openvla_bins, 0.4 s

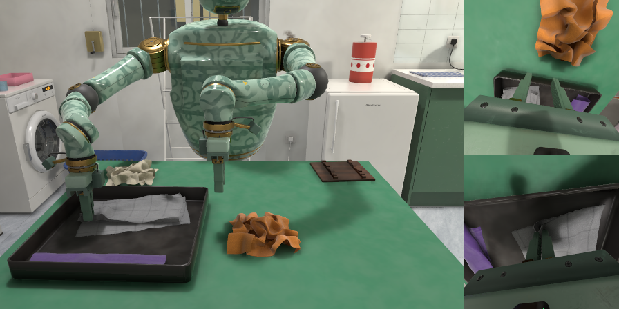R -356 150 886, 1 96 28, -8 -28 96, 4. L -30 70 858, 1 96 29, -3 29 -96, 40. Base. Camera 479, -1 -93 -36

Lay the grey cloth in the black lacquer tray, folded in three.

129 132 118 117 127 126 0 128 128 128 128 128 128 92 128 128 128
